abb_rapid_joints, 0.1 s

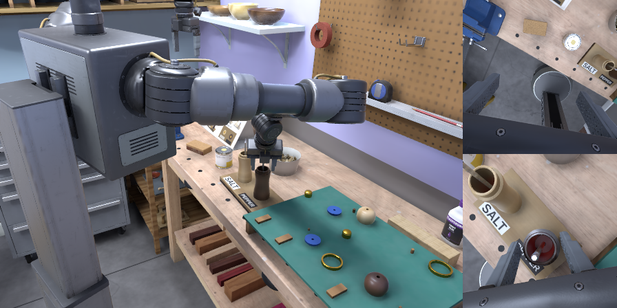R joints 83 33 -106 113 -52 -27 -60, 516 -139 143, 32 27 -91, 65 -76 0, 56. L joints 136 26 -130 88 -75 41 144, 555 290 468, 0 0 -100, 0 -100 0, 110. Torso joints 918. Base. Camera -319 -783 725, 65 61 -45, 69 -72 1
T_ROB_R: MoveAbsJ [82.9,33.1,-106.1,112.7,-51.9,-27.3,-59.7], vmax, fine, tool0;
T_ROB_R: g_MoveTo 56.1;
T_ROB_L: MoveAbsJ [135.7,25.6,-130.4,88.4,-74.8,40.7,143.5], vmax, fine, tool0;
T_ROB_L: g_MoveTo 110.0;
Set_torso [918.0];
Set_base [0.0,0.0,0.0];

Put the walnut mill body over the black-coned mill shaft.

T_ROB_R: MoveAbsJ [82.9,33.1,-106.0,112.7,-52.0,-27.3,-59.6], vmax, fine, tool0;
T_ROB_R: g_MoveTo 66.7;
